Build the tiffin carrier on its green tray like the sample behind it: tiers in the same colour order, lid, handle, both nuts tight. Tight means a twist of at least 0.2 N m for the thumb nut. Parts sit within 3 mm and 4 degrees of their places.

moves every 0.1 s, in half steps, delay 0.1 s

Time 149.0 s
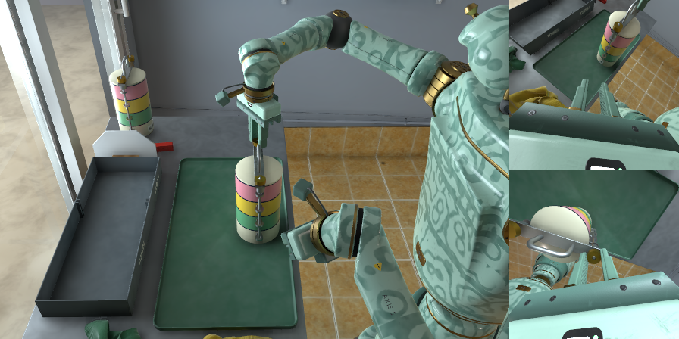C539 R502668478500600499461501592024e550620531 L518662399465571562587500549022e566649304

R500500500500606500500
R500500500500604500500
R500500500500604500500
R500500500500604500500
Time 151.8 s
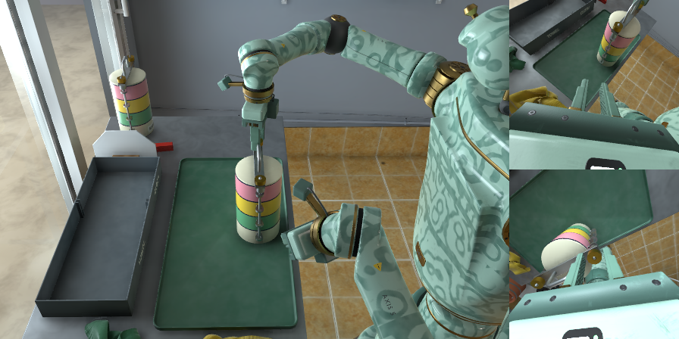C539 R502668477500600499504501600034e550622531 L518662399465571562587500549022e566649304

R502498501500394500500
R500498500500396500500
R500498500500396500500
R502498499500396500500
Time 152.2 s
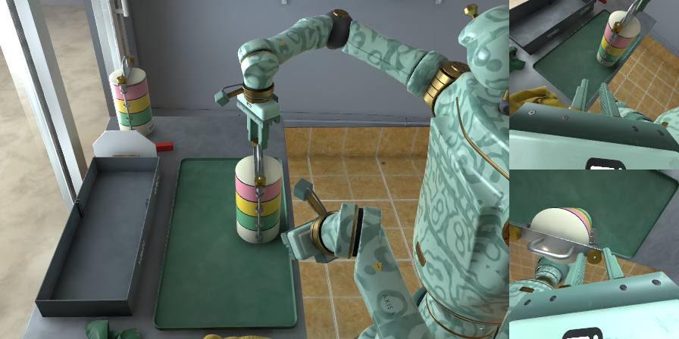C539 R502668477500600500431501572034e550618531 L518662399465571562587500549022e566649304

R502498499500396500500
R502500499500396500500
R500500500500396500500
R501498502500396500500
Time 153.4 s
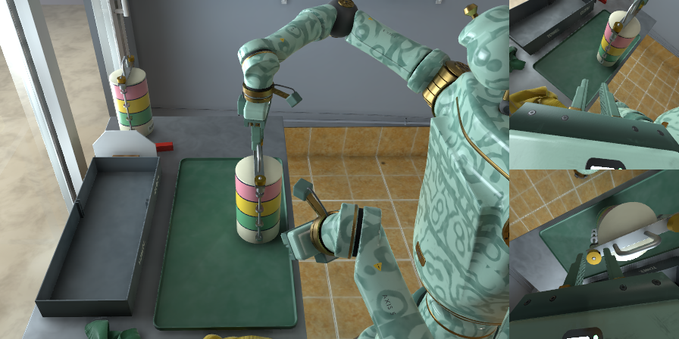C539 R502668477500600499502499400034e552611530 L518662399465571562587500549022e566649304

R502498501500480500500
hold
hold
R502500499502500499466
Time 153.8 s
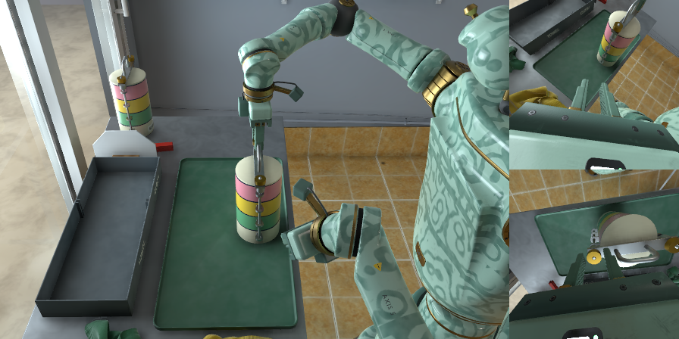C539 R502668477500600499511499401034e552610530 L518662399465571562587500549022e566649304

R502500499502508499500
R502498499500546500500
R502498499500584500500
R502498499500600500500
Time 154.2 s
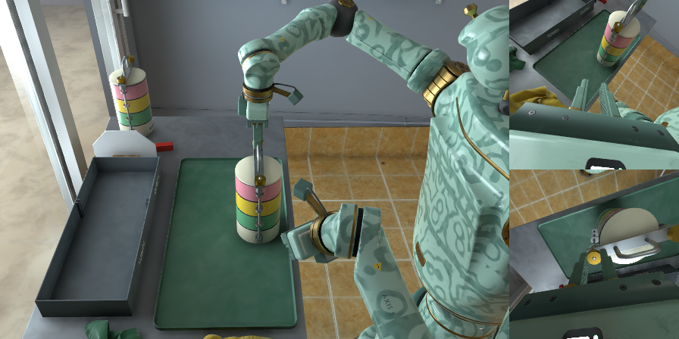C539 R502668477500600500468500405023e552611530 L518662399465571562587500549022e566649304

R502498499500604500500
R502498499500604500500
R502498499500604500500
R502498499500604500500
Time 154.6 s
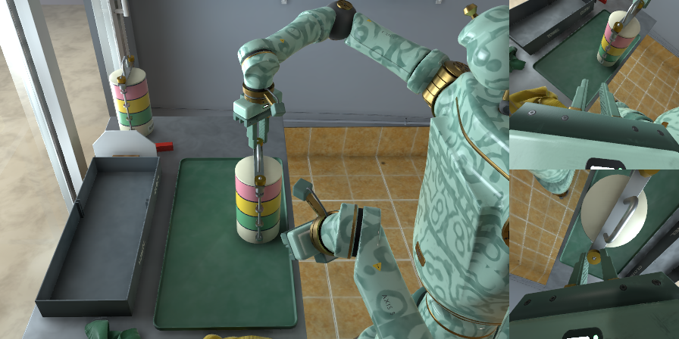C539 R502668477500600500414500448023e551613531 L518662399465571562587500549022e566649304

R502498499500604500500
R502498499500604500500
R502498499500604500500
R502498499500604500500
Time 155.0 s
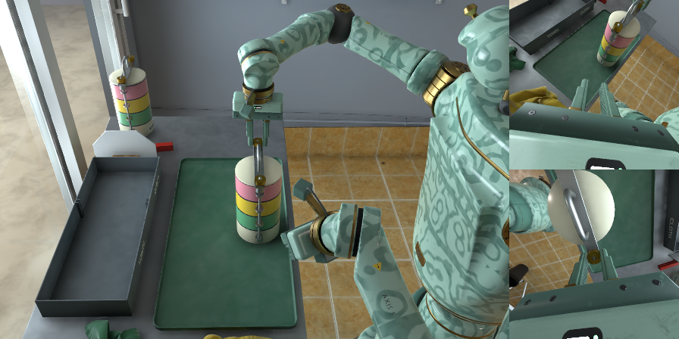C539 R502668477501600499403501526023e551616531 L518662399465571562587500549022e566649304

R502498499500600500500
R502498499500576500500
R502498499500548500500
R502498499500536500500e498510501
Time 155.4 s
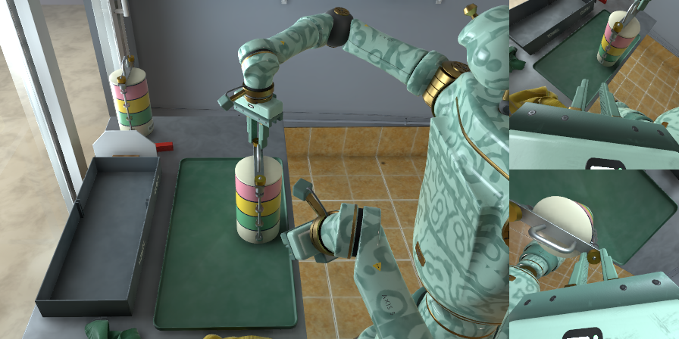C539 R502668477500600499436501577023e550618531 L518662399465571562587500549022e566649304

R502498499500534500500
R502498499500534500500
R502498499500540500500
R502498499500564500500
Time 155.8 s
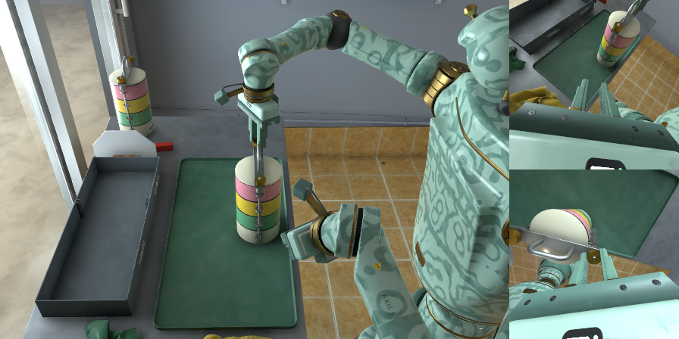C539 R502668477500600499457501590023e550620531 L518662399465571562587500549022e566649304

R502498499500590500500
R502498499500602500500
R502498499500602500500
R502498499500604500500
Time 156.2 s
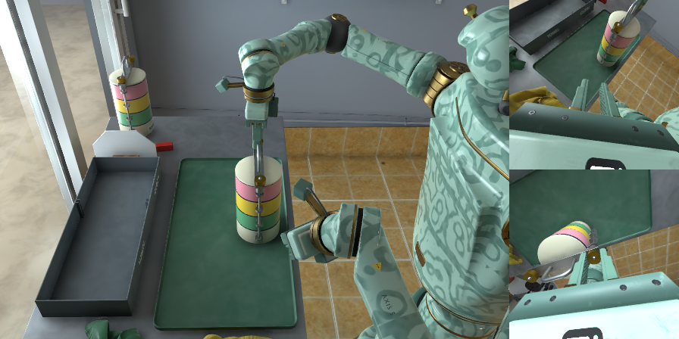C539 R502668478500600499529501596023e550623532 L518662399465571562587500549022e566649304

R502498499500604500500
R502498499500604500500
R502498499500604500500
R501498498500604500500
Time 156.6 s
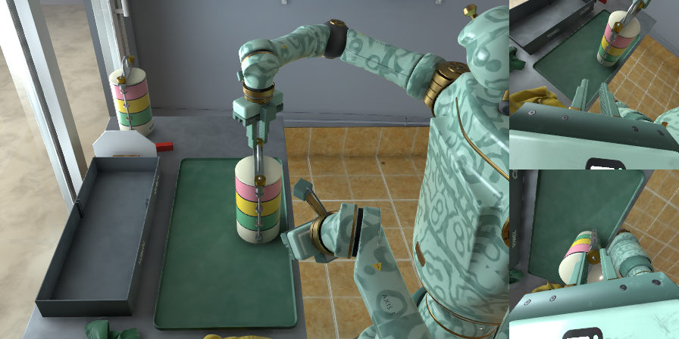C539 R502668478500600499589500545023e549626531 L518662399465571562587500549022e566649304

R501498498500604500500
R502500499500604500500
R502500499500598500500
R501498498500574500500
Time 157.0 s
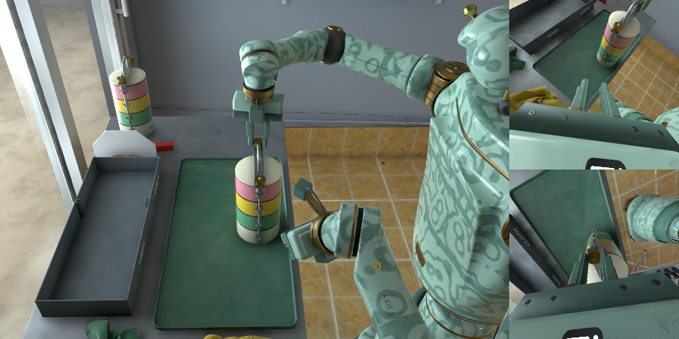C539 R502668478500600500595500469023e548630531 L518662399465571562587500549022e566649304

R499498498498548501500e497518497
R500500500498538501500
R502500499500534500500
R501498498500534500500
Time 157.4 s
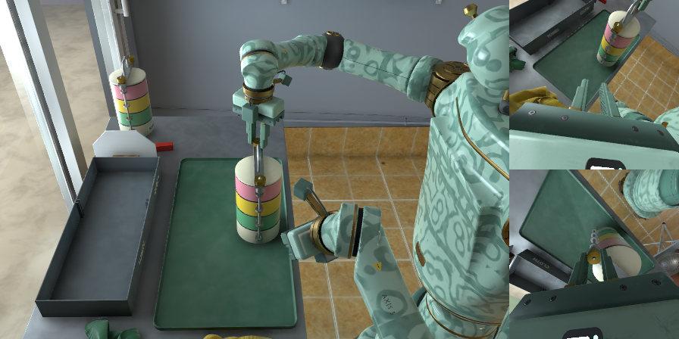C539 R502668478500600500580500440023e548633530 L518662399465571562587500549022e566649304

R501498498500538500500
R502500499500564500500
R502500499498582501511
R501498498500556500500
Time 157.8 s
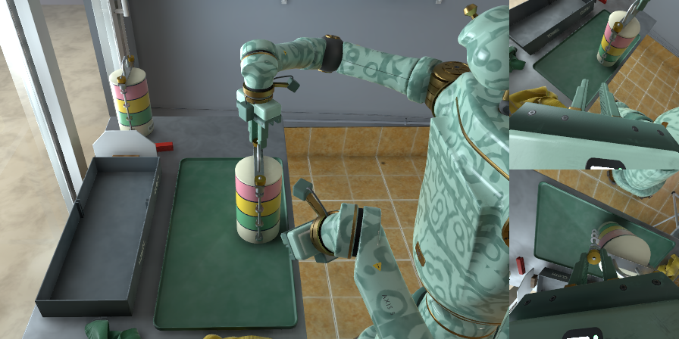C539 R502668478500600499544500410034e547636530 L518662399465571562587500549022e566649304

R502500499500520500500
hold
hold
R500498500
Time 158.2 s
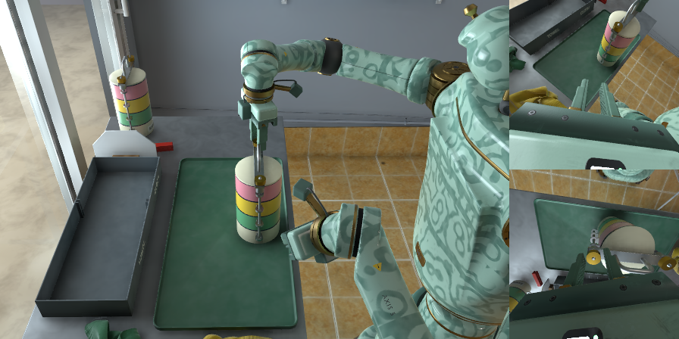C539 R502668478500600499536500407034e547636530 L518662399465571562587500549022e566649304

hold
R500498500500494500500
R502498499500466500500
R502498499500436500500
R502500499500424500500
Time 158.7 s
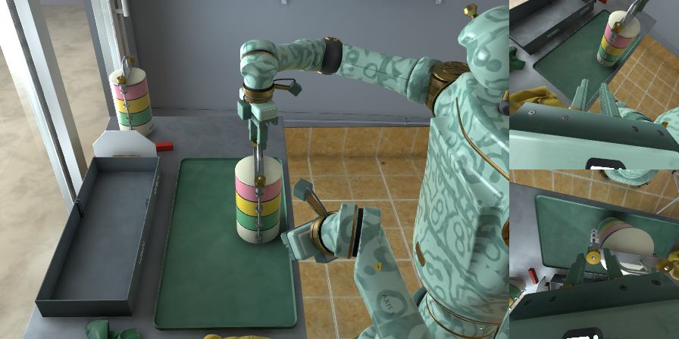C539 R502668477500600499552500415034e547634530 L518662399465571562587500549022e566649304

R501500502500426500500
R501498502500454500500
hold
hold
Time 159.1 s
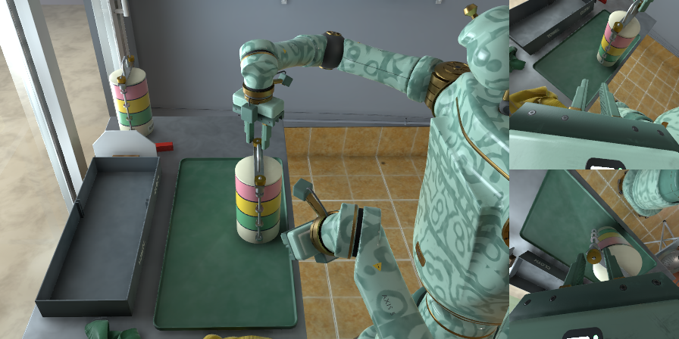C539 R502668478500600499583500444034e548632530 L518662399465571562587500549022e566649304

R502500499500458500500
R502500499500414500500
R502498499500402500500
R500498500500400500500
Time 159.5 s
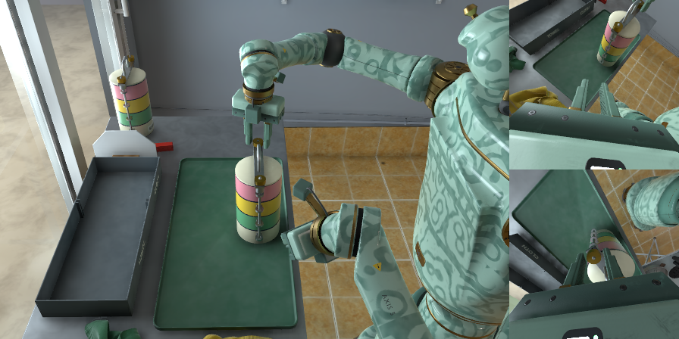C539 R502668477500600499599500483034e548629531 L518662399465571562587500549022e566649304

R500498500500400500500
R502498499500400500500
R502498501500400500500
R501498502500400500500
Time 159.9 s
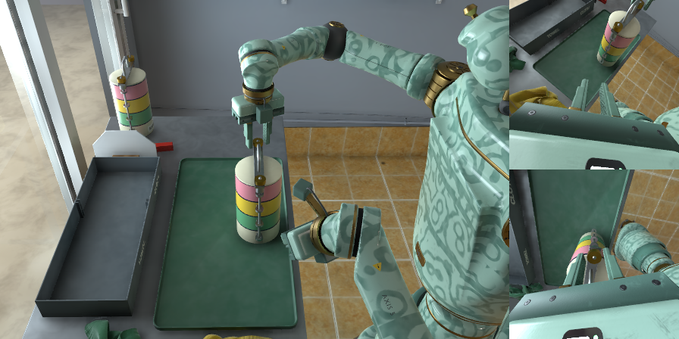C539 R502668477500600500582500557034e549625531 L518662399465571562587500549022e566649304

R500500500500400500500
R501498498498400501500
R502498499498400501500
R501498502501400502500
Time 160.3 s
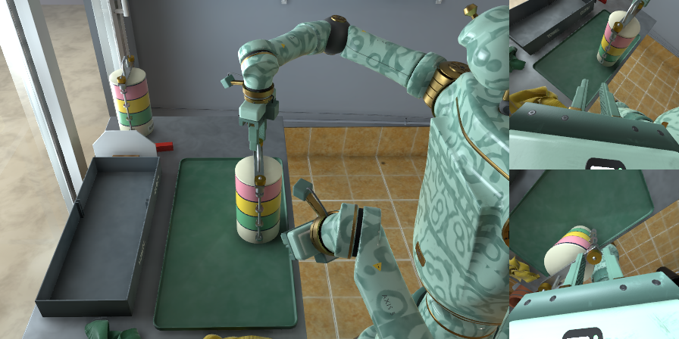C539 R502668477500600499519501598034e550621532 L518662399465571562587500549022e566649304

R500498500501400502500
R502500499500400500500
R502500499500400500500
R502498499500400500500
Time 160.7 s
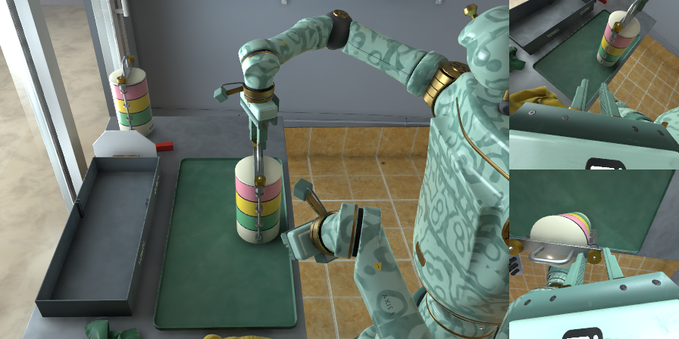C539 R502668477500600499438500578034e550618531 L518662399465571562587500549022e566649304

R500498500500400500500
R500498500500400500500
R500498500500400500500
R502500499500400500500
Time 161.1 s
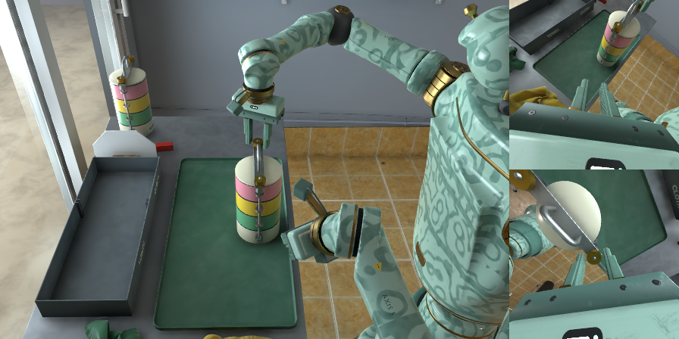C539 R502668477500600499402500522034e551615531 L518662399465571562587500549022e566649304

R502500499500400500500
R502498499500400500500
R501498502500400500500
R501498502500400500500
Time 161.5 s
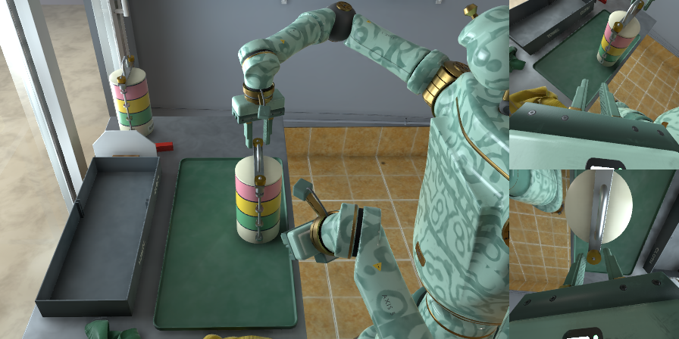C539 R502668477500600499420500440034e551613531 L518662399465571562587500549022e566649304

R500498500500400500500
R502500499500400500500
R502500499500400500500
R502498499500406500500
